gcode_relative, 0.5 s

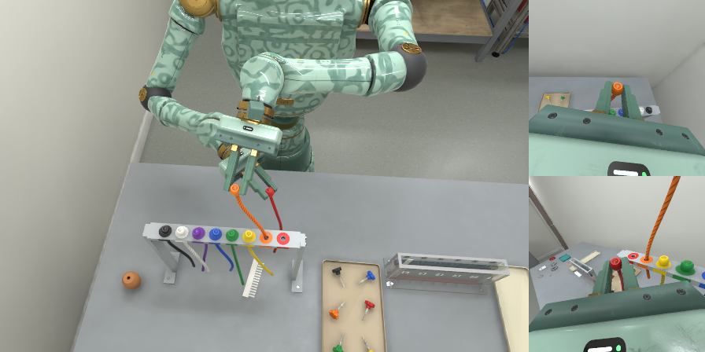R 524 -25 372, 70 70 -15, 71 -71 0, 18. L 609 -79 539, 83 -19 -52, -23 -97 -1, 18. Base. Camera 919 -1 1109, -51 -4 -86, -8 100 0

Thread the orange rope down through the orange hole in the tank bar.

T1 G91 G1 X-12.9 Y-110.8 Z29.3 A-3.3 B5.3 C-7.7 S0.3
T2 G91 G1 X2.9 Y24.7 Z-76.5 A-1.0 B-4.2 C1.2 S0.0
